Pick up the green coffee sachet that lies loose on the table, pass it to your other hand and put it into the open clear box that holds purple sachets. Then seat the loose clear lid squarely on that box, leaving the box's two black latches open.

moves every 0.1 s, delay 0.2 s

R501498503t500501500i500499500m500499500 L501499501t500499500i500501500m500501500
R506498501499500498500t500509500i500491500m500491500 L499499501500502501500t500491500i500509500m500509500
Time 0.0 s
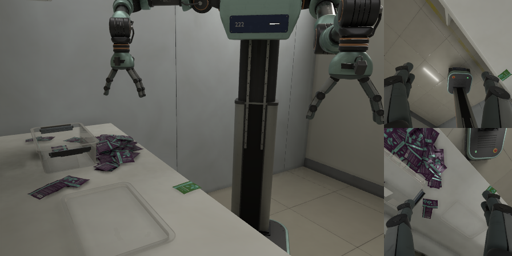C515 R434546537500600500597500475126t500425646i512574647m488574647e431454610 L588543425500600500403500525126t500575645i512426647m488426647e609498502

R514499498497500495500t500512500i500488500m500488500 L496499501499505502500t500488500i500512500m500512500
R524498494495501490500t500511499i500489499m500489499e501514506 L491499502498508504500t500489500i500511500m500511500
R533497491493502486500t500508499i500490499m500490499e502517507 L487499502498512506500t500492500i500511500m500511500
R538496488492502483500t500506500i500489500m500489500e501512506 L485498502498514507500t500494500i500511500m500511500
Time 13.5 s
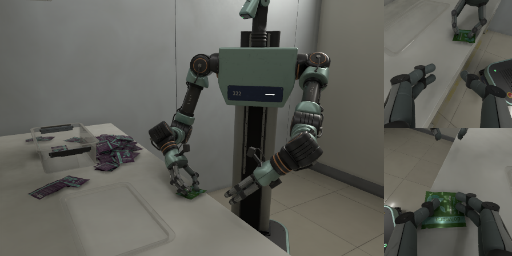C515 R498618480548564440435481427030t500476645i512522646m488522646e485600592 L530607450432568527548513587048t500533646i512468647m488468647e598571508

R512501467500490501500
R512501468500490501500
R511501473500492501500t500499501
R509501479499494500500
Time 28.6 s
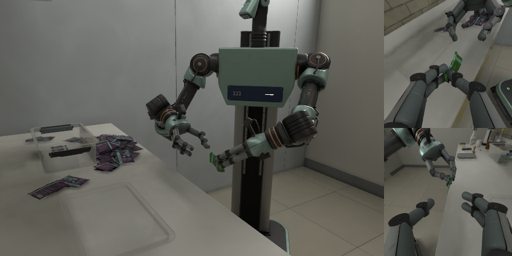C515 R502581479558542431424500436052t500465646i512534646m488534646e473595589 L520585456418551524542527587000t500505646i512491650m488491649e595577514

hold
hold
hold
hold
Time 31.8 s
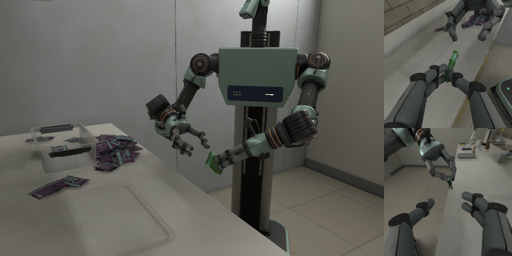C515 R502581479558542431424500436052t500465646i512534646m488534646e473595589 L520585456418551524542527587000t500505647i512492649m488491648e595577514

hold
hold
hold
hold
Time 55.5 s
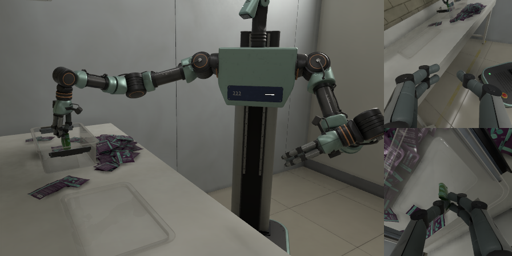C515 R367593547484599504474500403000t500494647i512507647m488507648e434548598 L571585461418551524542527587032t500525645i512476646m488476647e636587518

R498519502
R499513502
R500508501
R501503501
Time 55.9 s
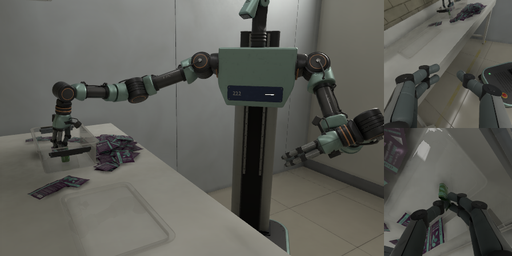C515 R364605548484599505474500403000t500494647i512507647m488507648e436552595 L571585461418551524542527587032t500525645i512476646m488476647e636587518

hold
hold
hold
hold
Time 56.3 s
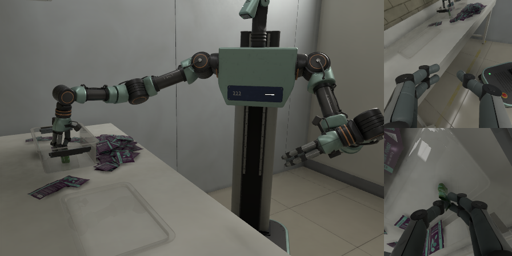C515 R364608548484599504474500403000t500494647i512507647m488507648e436553595 L571585461418551524542527587032t500525645i512476646m488476647e636587518

hold
hold
hold
hold
hold
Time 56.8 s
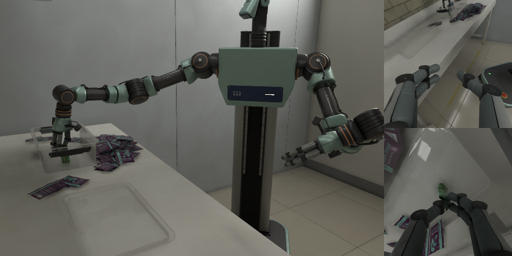C515 R364608548484599504474500403000t500494648i512507647m488507648e436553595 L571585461418551524542527587032t500525645i512476646m488476647e636587518

hold
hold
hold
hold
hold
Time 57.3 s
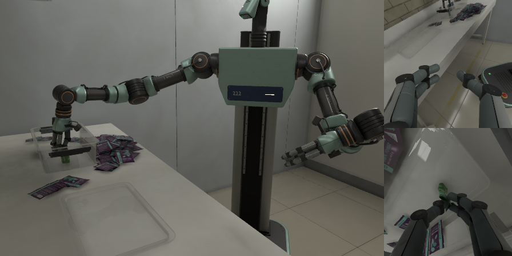C515 R364608548484599504474500403000t500494648i512508647m488507648e436553595 L571585461418551524542527587032t500525645i512476646m488476647e636587518

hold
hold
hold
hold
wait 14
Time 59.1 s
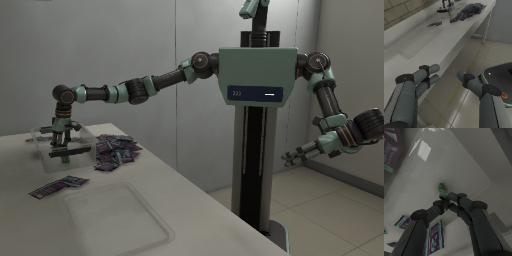C515 R364608548484599504474500403000t500494648i512508647m488507648e436553595 L571585461418551524542527587032t500525645i512476646m488476647e636587518

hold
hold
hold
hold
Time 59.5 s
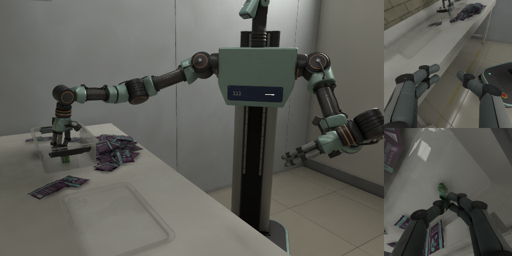C515 R364608548484599504474500403000t500494648i512507647m488507648e436553595 L571585461418551524542527587032t500525645i512476646m488476647e636587518

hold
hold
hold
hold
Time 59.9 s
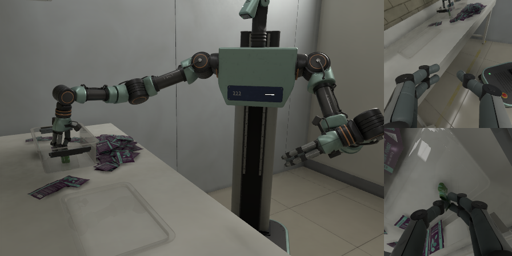C515 R364608548484599504474500403000t500494648i512507647m488507648e436553595 L571585461418551524542527587032t500525645i512476646m488476647e636587518

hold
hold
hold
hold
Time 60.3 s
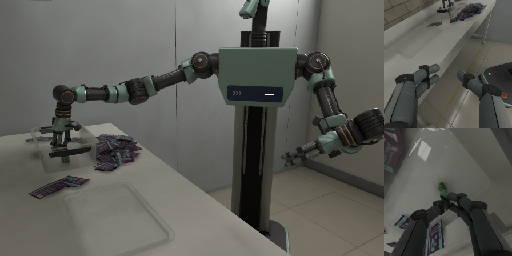C515 R364608548484599504474500403000t500494648i512507647m488507648e436553595 L571585461418551524542527587032t500525645i512476646m488476647e636587518

Rt500511494i500492497m500492497
Rt500499497i500502499m500502499
Rt500485498i500514499m500514499
Rt500481499i500519500m500519500
Rt500481500m500516500
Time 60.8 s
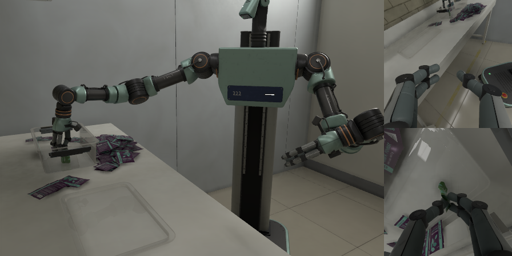C515 R364608548484599504474500403000t500493646i512508647m488508647e436553595 L571585461418551524542527587032t500525645i512476646m488476647e636587518

Rt500490500
hold
hold
hold
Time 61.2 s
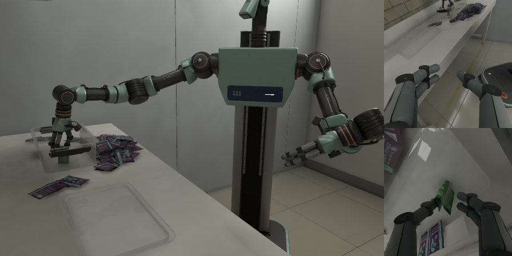C515 R364608548484599504474500403035t500473646i512525647m488525647e436553595 L571585461418551524542527587032t500525645i512476646m488476647e636587518

hold
hold
hold
hold
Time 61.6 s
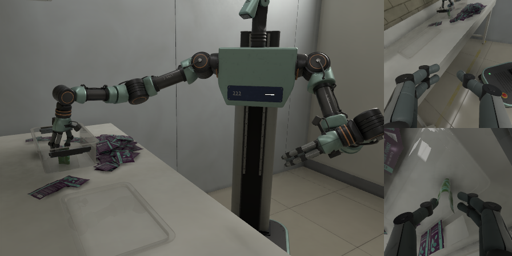C515 R364608548484599504474500403036t500473646i512526647m488526647e436553595 L571585461418551524542527587032t500525645i512476646m488476647e636587518

R502496501 L501497501
R502491501e500493499 L501491501e499492499
R501483501e501485498 L501483500e499483499
R501476501e500479498 L501476500e499477499
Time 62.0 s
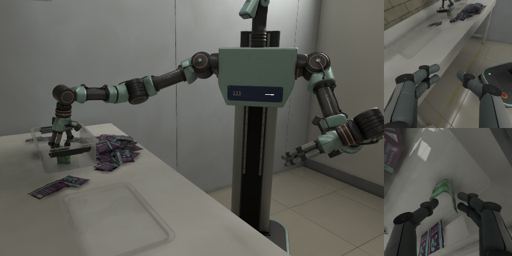C515 R364607548484599504474500403036t500473646i512526647m488526647e436553595 L571584461418551524542527587032t500525645i512476646m488476647e636587518

R502472501e500478499 L501473501e499477498
R502473501e500478499 L501474501e499477498
R501474501e500478498 L501476501e499477499
R502478501e501480498 L501478501e499478500
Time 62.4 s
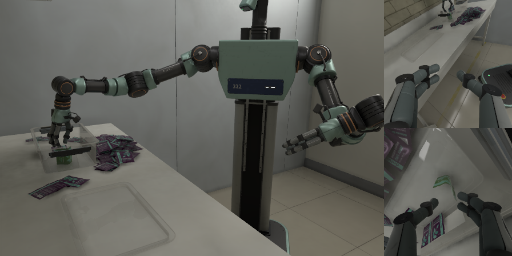C515 R364597548484599504474500403036t500473646i512526647m488526647e436545595 L570574461418551524542527587032t500525645i512476646m488476647e636579517

R502477501e501480498 L501478501e499478499
R502477501e501480498 L501478501e499478499
R501478501e501480498 L502479501e499478499
R501478501e501480498 L502479501e499478500
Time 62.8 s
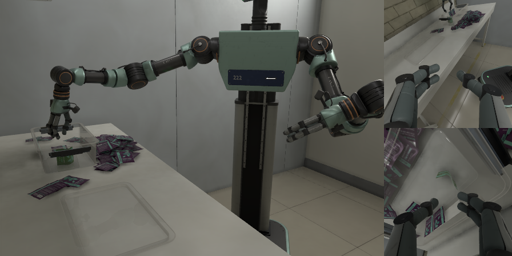C515 R364588548484599505474500403036t500473646i512526647m488526647e436536595 L570565461418551524542527587032t500525645i512476646m488476647e635570517

R502480501e501481497 L501481501e499479500
R502485501e501483497 L501485501e499481501
R502492501
hold
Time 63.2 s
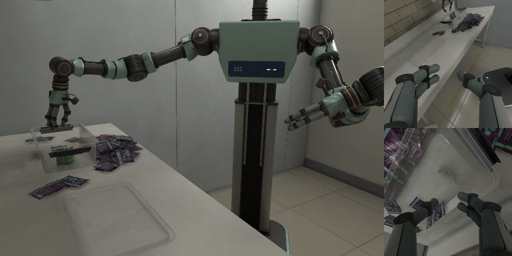C515 R364580548484599504474500403036t500473646i512526647m488526647e436527595 L570557461418551524542527587032t500525645i512476646m488476647e636561517

hold
hold
R501497501
hold
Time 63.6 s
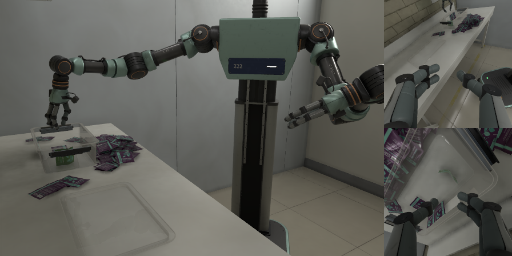C515 R364579548484599505474500403036t500473646i512526647m488526647e436525595 L570556461418551524542527587032t500525645i512476646m488476647e636559518

hold
hold
hold
hold
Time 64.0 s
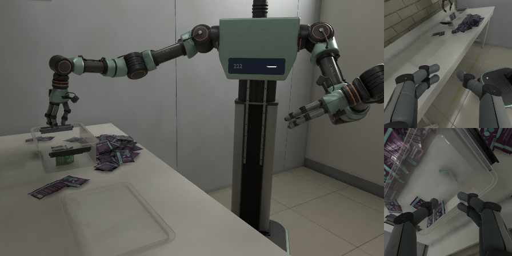C515 R364579548484599504474500403036t500473646i512526647m488526647e436525595 L571556461418551524542527587032t500525645i512476646m488476647e636559518

hold
R508500493500502500500t500503500i500497500m500497500
R516503483500503499500t500505499i500496499m500496499
R526506471499505498500t500503500i500497500m500498500
R532507464499507497500i500499500 L501499500
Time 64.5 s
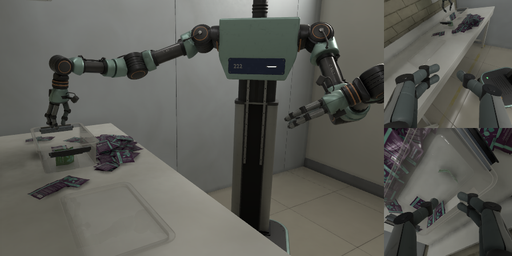C515 R365579547484599505473500404035t500473646i512526647m488525647e436525595 L571556461418551524542527587032t500525645i512476646m488476647e636559518

R535507461499509497500
R536508460499509497500
R536509462499509497500
R538509462499509498500
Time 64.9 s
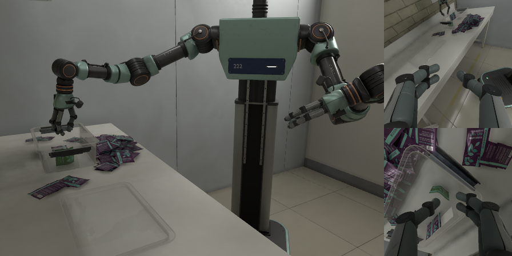C515 R376583533488599505464500407030t500476646i512523647m488523647e440532586 L570556461418551524542527587032t500525645i512476646m488476647e636559518

R537509463499509498500
R537509463499509498500
R538509463499509498500
R538509464498509499500
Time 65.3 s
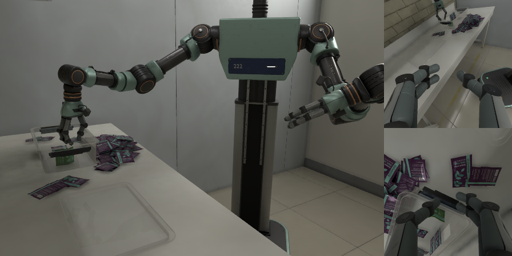C515 R391587516492600505453500412030t500476646i512523647m488523647e446538575 L570556461418551524542527587032t500525645i512476646m488476647e635559518

R539509464498509499500
R539508465498509499500
R540508465499509499500
R540508466499508499500
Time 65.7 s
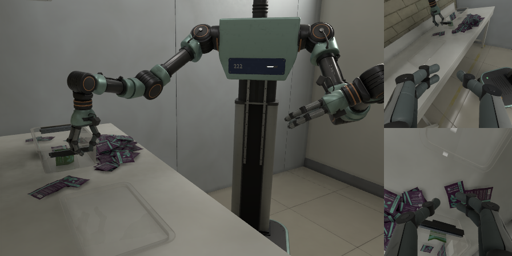C515 R406591501495600504441500419030t500476646i512523647m488523647e455543564 L571556461418551524542527587032t500525645i512476646m488476647e636559518

R541508467498508499500
R542508468498509500500
R543509468498509500500
R542509469498508500500
